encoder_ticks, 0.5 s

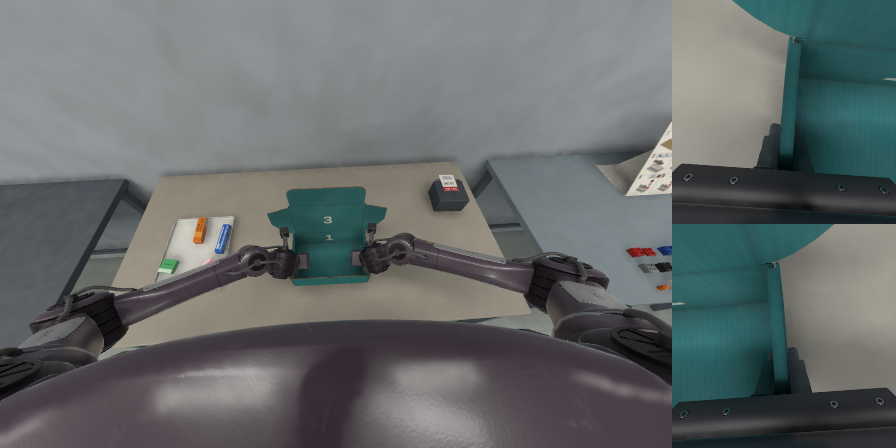R joints 35 41 -79 99 -33 -57 110, 431 -118 57, 40 -1 -91, 0 -100 1, 9. L joints 29 41 -73 100 -28 -57 102, 431 123 55, 41 -1 -91, 0 -100 1, 9. Torso joints 935. Base. Camera 124 -2 791, 52 -3 -85, -5 -100 0
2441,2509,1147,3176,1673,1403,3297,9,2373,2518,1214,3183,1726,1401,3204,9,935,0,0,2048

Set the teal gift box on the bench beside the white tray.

2441,2514,1147,3181,1675,1405,3297,8,2373,2518,1213,3182,1726,1394,3205,7,935,31,119,1995
